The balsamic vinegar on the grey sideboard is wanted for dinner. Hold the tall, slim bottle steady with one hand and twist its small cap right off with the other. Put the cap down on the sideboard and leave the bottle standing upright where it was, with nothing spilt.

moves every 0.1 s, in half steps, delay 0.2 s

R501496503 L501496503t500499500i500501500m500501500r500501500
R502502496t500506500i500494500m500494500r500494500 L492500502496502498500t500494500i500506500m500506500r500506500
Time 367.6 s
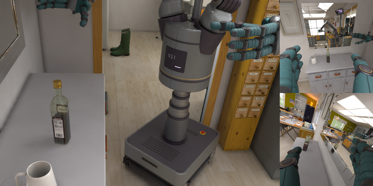C531 R411596606474507404410462521202t500381732i537616735m500616735r463616735e468487720 L581572476400508500501505600202t500620732i537383734m500383734r463383734e663487556

R505510487501500498500t500511500i500489500m500489500r500489500 L477506501493508496500t500488500i500512500m500512500r500512500
R511526467500498496500t500511500i500489500m500489500r500489500 L445516500485518490500t500489500i500512500m500512500r500512500
R518544446502498492500t500509499i500489499m500489499r500489499 L412528497473528483500t500491500i500511500m500511500r500511500
R523554430500498491500t500507500i500489500m500489500r500489500 L387532497465534481500t500493500i500511500m500511500r500511500
R523556428500498491500t500506500i500489500m500489500r500489500 L382534499463534480500t500494500i500511500m500511500r500511500
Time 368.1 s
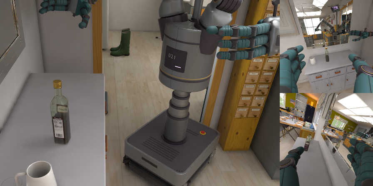C531 R414603598476509403408465520177t500395732i537600735m500600735r463600735e463491717 L567577476403517515518519597177t500605732i537400735m500400735r463400735e658490551

R524556431503498490500t500506500i500488500m500488500r500488500 L386534499463532480500t500494500i500511500m500511500r500511500
R526552432503498490500t500507500i500489500m500489500r500489500 L390532501461532483500t500493500i500511500m500511500r500511500
R526552432503498490500t500508499i500489500m500489500r500489500 L388532500459532484500t500491500i500511500m500511500r500511500
R524554431505498491500t500509499i500488500m500488500r500488500 L386532499458530486500t500491499i500511500m500511500r500511500
R525554429505498491500t500509499i500488500m500488500r500488500 L384530500457530488500t500491499i500512500m500512500r500512500
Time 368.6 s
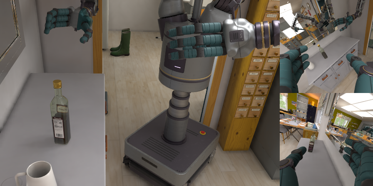C531 R419617580479511403406472518152t500404732i537584735m500584735r463584735e451505707 L540587476414538535549542576151t500596733i537416735m500416735r463416735e640498540

R523554428503498490500t500510500i500488500m500488500r500488500 L384530500457530488500t500491499i500512500m500512500r500512500
R523554430503498490500t500511500i500488500m500488500r500488500e470556451 L384528500456530489500t500490500i500512500m500512500r500512500
R523552430503498490500t500511500i500495500m500495500r500495500e472556451 L381528501455532491500t500489500i500505500m500505500r500505500
R523552430505498491500t500511500i500495500m500495500r500495500e477554446 L381526501454532493500t500488500i500505500m500505500r500505500
R522550427505498491500t500512500 L381526501453530495500t500488500
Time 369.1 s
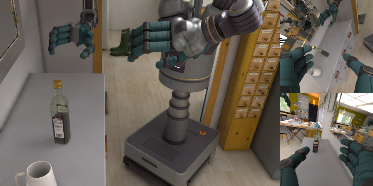C531 R425632560483514402403480514120t500419732i537567735m500567735r463567735e443520694 L510597475432560541573558536120t500582732i537433735m500433735r463433735e616506535

R522552427505498491500t500511500 L381524501455530495500t500489500i500503500m500503500r500503500
R522550427503498490500t500502500i500497500m500497500r500497500 L378522501454530497500t500499500i500502500m500502500r500502500
R520552427505498491500t500507500i500494500m500494500r500494500 L375522504453532499500t500493500i500506500m500506500r500506500
R518550426505500491500t500504500i500499500m500499500r500499500 L374522506453532499500t500496500i500501500m500501500r500501500
R518548426505500491500t500507500i500499500m500499500r500499500 L375520507452532501500t500493500i500502500m500502500r500502500e390538533
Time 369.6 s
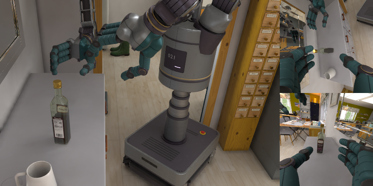C531 R430649538488517402401489511101t500432732i537561735m500561735r463561735e438535679 L474606475448579532579559481101t500569732i537439735m500439735r463439735e588516536

R518548426502498492500t500501500i500503500m500503500r500503500 L377518508452530501500t500499500i500498500m500498500r500498500
R515546424502498492500 L378518510451530502500i500498500m500498500r500498500
R513546423505500491500 L378520510451532502500
R510538428504500493500e508550445 L393522512455528503500
R507530442504500493500e506544460 L415520510463522505500
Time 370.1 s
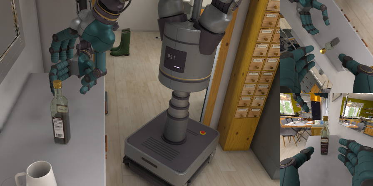C531 R433663517492519402400497508100t500434732i537563735m500563735r463563735e438550664 L441613477456589513565541436100t500566732i537437735m500437735r463437735e561528545

R504516459 L446512507474514506500
R503506474 L473506503481508505500
R502500488503502499500 L491500500488504505500
R502498496
hold
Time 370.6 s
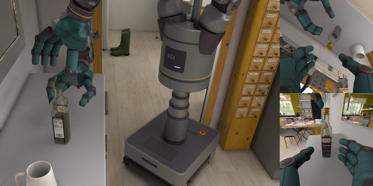C531 R433667509493520402400500508101t500434732i537563735m500563735r463563735e439557657 L429616478455589501556529422101t500566732i537437735m500437735r463437735e552530552

L506498501
hold
hold
hold
hold
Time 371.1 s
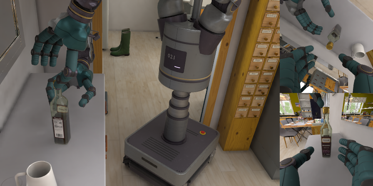C531 R433667509492521402400500508101t500434732i537563735m500563735r463563735e439557657 L429616478455589501556530423101t500566732i537437735m500437735r463437735e553529551

R504492500 L508494502
L511492504
R504492500
hold
hold
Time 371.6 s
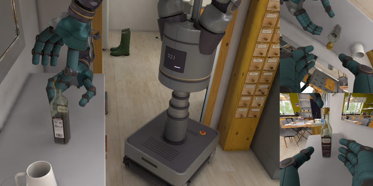C531 R434667509492521402400500508101t500434732i537563735m500563735r463563735e439556657 L430615478454589501556530423101t500566732i537437735m500437735r463437735e554527551

hold
R501498487t500503500i500497500m500497500r500497500 L505500503t500497500i500503500m500503500r500503500
R500500470t500505500i500495500m500495500r500495500 L505502503t500491500i500509500m500509500r500509500
R500504450i500495500m500495500r500495500 L506508501501500498500t500488500i500512500m500512500r500512500
R499508440t500505500i500495500m500495500r500495500 L506516501t500488500i500512500m500512500r500512500
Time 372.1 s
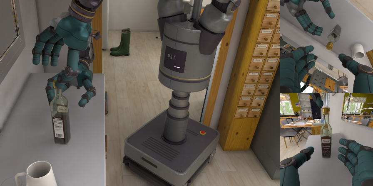C531 R433667504493520402400500507095t500437732i537560735m500560735r463560735e440557655 L430616478455589501556529423090t500561732i537442735m500442735r463442735e554527551

R497510435t500503500i500499500m500499500r500499500 L504520502t500488500i500512500m500512500r500512500
R497508435t500509499i500496499m500496499r500496499 L504518502500500500500t500488500i500512500m500512500r500512500
R498506442t500502500i500499500m500499500r500499500 L505516503499500497500t500488500i500513500m500513500r500513500
R500504450t500506499i500496500m500496500r500496500 L505516503t500498500i500501500m500501500r500501500
R500502466t500502500i500498500m500498500r500498500 L504518505t500493498i500503499m500503499r500503499
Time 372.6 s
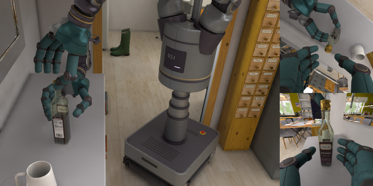C531 R431671488493520402400501507084t500444732i537556734m500556734r463556734e444565644 L430622478457590501557529423054t500544732i537461735m500461735r463461735e553530551

R503500479t500507500i500493500m500493500r500493500 L504518505t500497500i500503500m500503500r500503500
Rt500511500i500489500m500489500r500489500 L505514503501500498500t500495500i500505500m500505500r500505500
Rt500511500i500488500m500488500r500488500 L504510502t500496500i500504500m500504500r500504500
Rt500511500i500488500m500488500r500488500 L504506502t500494499i500503499m500503499r500503499
Rt500506500i500494500m500494500r500494500 L505504503t500488496i500506498m500506498r500507498
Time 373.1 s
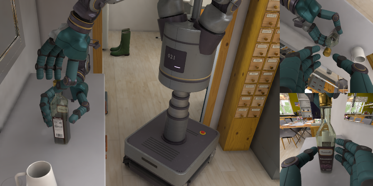C531 R431671484493521402400500508062t500454731i537545734m500545734r463545734e446567640 L430627478458591502557528423046t500539732i537465735m500465735r463465735e551534551

R503496499t500506498i500499499m500499499r500498499 Lt500499500i500501500m500501500r500501500
Rt500515496i500495498m500495498r500495498 Li500499501m500499501r500498501
Rt500520493i500492497m500492497r500492497 Lt500505502r500497501
Rt500519495m500491498 L504496502498500499500
Rt500520495i500489498m500489498r500489498 Lm500499500
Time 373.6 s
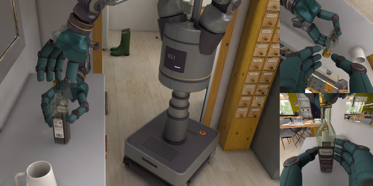C531 R431671483492521402400500508056t500458731i537542734m500542734r463542734e446567640 L430628478458591502557528423041t500536731i537467734m500467734r463466734e551534551

Rr500488498 Li500499500
hold
R501496503
L503498504
hold
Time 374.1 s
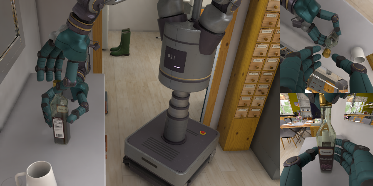C531 R431671483492521402400500508056t500457731i537541734m500541734r463542734e446567640 L430628478458591501557527423042t500536731i537466734m500466734r463466734e551534551

hold
hold
L504494505
Lt500498500i500503500m500502500r500502500
L504494505t500496500i500505500m500505500r500504500
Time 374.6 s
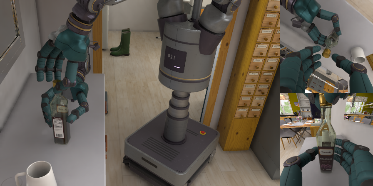C531 R431671483492521402400500508056t500457731i537541734m500541734r463541734e446567640 L430628478458591501557527423042t500536731i537466735m500466734r463466734e551534551

Lr500504500
Lt500496500i500505500m500505500r500504500
Lt500496500i500505500m500505500r500504500
Lt500496500i500505500m500505500r500504500
Lt500496500i500505500m500505500r500504500
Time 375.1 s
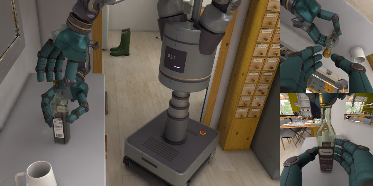C531 R431671483492521402400500508056t500457731i537541734m500541734r463541734e446567640 L430627478458591501557527423029t500531731i537473734m500473734r463472734e551533551

Lt500496500i500505500m500505500r500504500
Lt500496500i500505500m500505500r500504500
Lt500501500i500505500m500500499r500504500
Li500505500m500499499r500504500
Lt500502500i500505500r500504500
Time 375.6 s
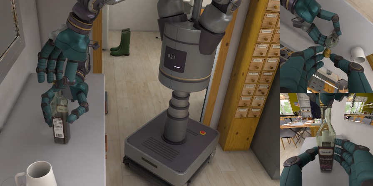C531 R431671483492521402400500508056t500457731i537541734m500541734r463541734e446567640 L430627478458591501557527423023t500528732i537481735m500477734r463478734e551534551

Li500505500r500504500
Li500501500m500499500r500504500
Lr500504500
Lr500504500
Lr500504500
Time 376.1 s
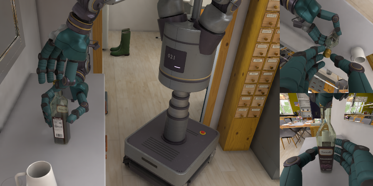C531 R431671483492521402400500508056t500457731i537541734m500541734r463541734e446567640 L430627478458591501557527423025t500529732i537484735m500475734r463484734e551533551

Lr500505500
Lr500505500
Lt500498499i500502499m500501500r500500499
Lt500493498i500505498m500503499r500501499
Lt500491497i500506498m500504499r500502499
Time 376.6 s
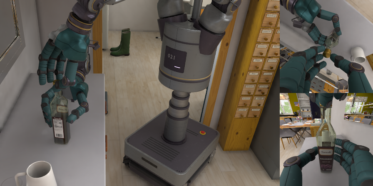C531 R431671483492521402400500508056t500457731i537541734m500541734r463541734e446567640 L430627478458591501557527423025t500529731i537484735m500476734r463489734e551534551

hold
Lt500491497i500507498m500504499r500503499
Lt500490496i500508497m500505498
Lt500488495i500509496m500506498r500503498
Lt500486495i500510496m500507498r500504498
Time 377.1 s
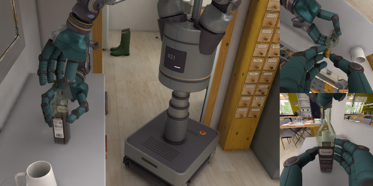C531 R431671483492521402400500508056t500457731i537541734m500541734r463541734e446567640 L430628478458591501557528423020t500526731i537484735m500477734r463492733e551534551

L504494502500498500500t500484494i500512495m500509497r500504498
L505494503500482500500
L506494501499468502500t500484494i500513495m500509497r500503499
L507494504497460501500
L508494502498458499500i500512496m500510497
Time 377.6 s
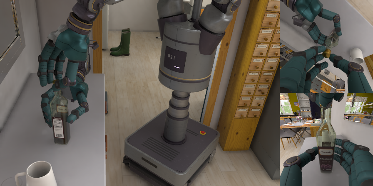C531 R431671484492521402400501508056t500457731i537541734m500542734r463542735e446567641 L430628478458590495568528433018t500524730i537485734m500478734r463497730e552528553

L508494502499456497500
R502496501 L508494502499456497500
L508496502498456499500
L508496502498456499500
L508496502499458497500
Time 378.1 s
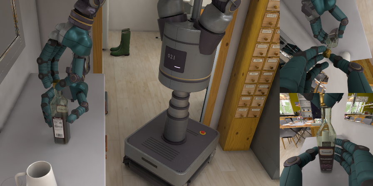C531 R431671484493521402400500507056t500458731i537542735m500542735r463542735e446567641 L432627478463590480589529464018t500524730i537486734m500478734r463498730e548517563

L507496504499458497500
R502496501 L507496504499458497500e450520550
Re499514502 L507498504497458496500
L507498504497458496500
L507498504496458498500
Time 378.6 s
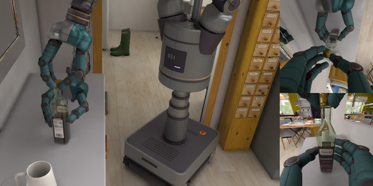C531 R431671483493521402400500508056t500458731i537542735m500542735r463542735e446568641 L433627478472591469596529497018t500524730i537485734m500478734r463498730e539516576

L507498504496458498500
L507498504499458497500
L507498504499458497500
L507498504497462496500t500488496i500509497m500508497
L507498504496476498500t500496499i500503499m500503499
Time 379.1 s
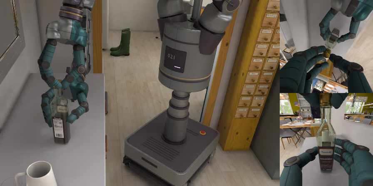C531 R431671483492521402400500508056t500457731i537541735m500542735r463542735e446568641 L434627478488591460589528537018t500524730i537485734m500478734r463498730e530524584

Lt500501500i500499500m500499500r500499500
Li500499500m500499500r500498500
Lt500502500i500499500m500498500r500497500
Lt500502500i500498500m500498500r500497501
L504498500t500506500i500493500m500495500r500491502
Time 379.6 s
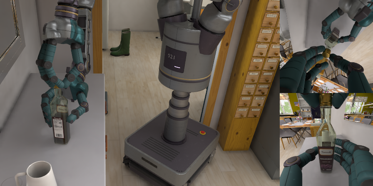C531 R431671483492521403400500508056t500457731i537541735m500542735r463542735e446568641 L434627479491591458586528543022t500526731i537483735m500475734r463497730e527528586

Lt500510500i500488499m500491500r500480503
Lt500508501i500485499m500493500r500480503
Lt500503501i500491500m500498500r500483502
L504496502500502500500t500499501i500497501m500502500
L504496502500512500500i500501501r500495501
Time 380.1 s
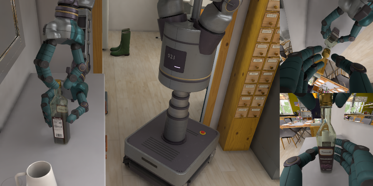C531 R431671484492521402400500508056t500457731i537541735m500542735r463542735e446568641 L434627478491590458586528543040t500535732i537468734m500467734r463474734e527528586

L503496499500526500500t500499500
L502494496502544501500
L502492496501556503500
L503494495501562503500
L499492497501564503500
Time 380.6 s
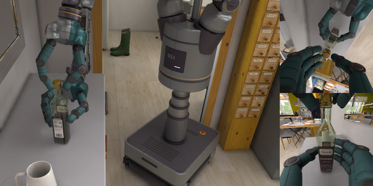C531 R431671483492521402400500508056t500457731i537541735m500542735r463542735e446568641 L433627478481591462595527516036t500534732i537469735m500469734r463470734e533520582

L497492496504562502500
L497492496503562504500
L499494497503562504500
L499492497503564504500
L499494497503564504500
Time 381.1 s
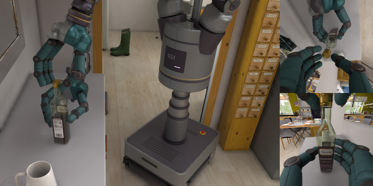C531 R431671484492521403400500508056t500457731i537541735m500542735r463542735e446568641 L431627478464591479588526461036t500533732i537469735m500469734r463470734e547517565

R502496501 L497496496504560505500t500497500i500503500m500502500r500503500
L498496499504548505500t500495500i500506500m500508500r500505500
L500496500503536504500t500495500m500510500r500505500
L504498502503520504500t500495500i500506500m500505500r500505500
L504498502t500495500i500505500m500504500r500505500
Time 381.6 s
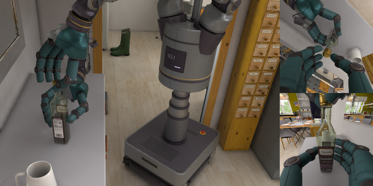C531 R431671483492521403400500508056t500457731i537541735m500542735r463542735e446568641 L430627478459591500559527424025t500530732i537474735m500476735r463474735e551533552

Lt500499500i500501500m500501500r500501500
L505496503t500494498i500502499m500504499r500502499
Lt500493497i500503498m500505498r500502499
R504496502 Lt500492497
L504496502500496500500t500492497i500504499m500507498r500503499
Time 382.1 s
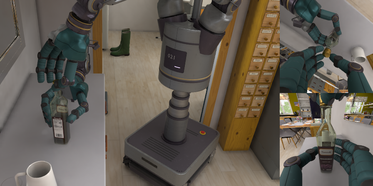C531 R431671484492521402400500508056t500457731i537541734m500542735r463542735e446568641 L430627478458591502557528423018t500525731i537479733m500478735r463479734e551535550

L505496503500482500500r500503499
L507496504498466499500t500493498m500507498e494458524
L511494506498460499500t500491497i500504499m500508497r500503499e491450534
R502496501 L508494507498458499500t500489496i500505499m500509497r500503499e484462537
L508496502498458499500t500487495i500506498m500510497r500504499e477476538
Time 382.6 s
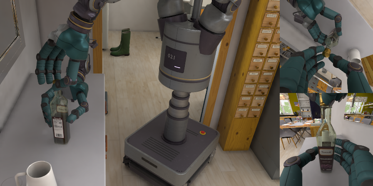C531 R431671484492521402400500508056t500458731i537541734m500542735r463542735e445568641 L430627478458591493571528436016t500523731i537481733m500479734r463482733e552525555

L508496502499458497500t500486494i500507498m500511496r500504499e472486539
L507496504499458497500t500484493i500508497m500512495e465492542
L507496504499458497500t500485494r500502499e461498547
L507496504499458497500t500484494i500509497m500513496r500503499
L507496504499458497500
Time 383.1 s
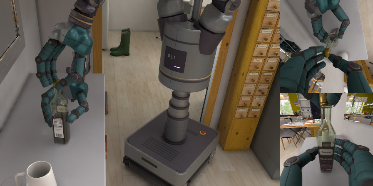C531 R431671484492521402400500508056t500458731i537541734m500542735r463542735e446568641 L432627477463590478590529468014t500522730i537481733m500479734r463486731e547516566

L506498506497458496500
L508498507497458496500
L506498506497458496500
L507498504499458497500
L506498506499458497500
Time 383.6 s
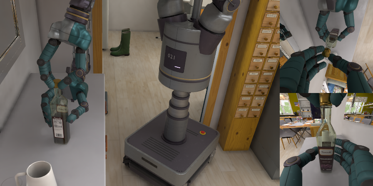C531 R431671484492521402400500508056t500458731i537541734m500542735r463542735e446568641 L433627478476591466596529508014t500521730i537481733m500479735r463489731e538516578

L506498506497458496500
L506498506497458496500
L504498505497460496500t500489495i500508497m500510496
L505500503498476499500t500496499i500503499m500504499
L505500503498492499500t500501500i500499500m500499500r500499500
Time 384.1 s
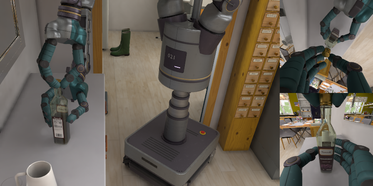C531 R431671484492521402400500508056t500458731i537541735m500542735r463542735e446568641 L434626478489591460587528540014t500521730i537481733m500479735r463489731e529526584

Lt500501500i500499500m500499500r500498500
R504496500 Lt500501500i500498500m500498500r500497500
Lt500502499i500498500r500497500
Lt500506500i500494500m500494500r500491501
Lt500511500i500490500m500491499r500487502
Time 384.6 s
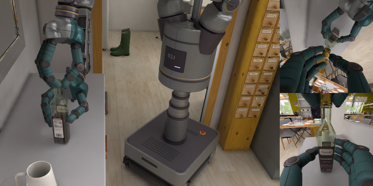C531 R431671484492521402400500508056t500458731i537541735m500542735r463542735e446568641 L434627479491591459586528543019t500524731i537478734m500476735r463486731e528528585

Lt500510501i500493501m500493499r500487503
R504496502 Lt500505501m500497500
L504494500500502500500t500501501r500495502
L504496500500512500500m500501500
L503496499500526500500
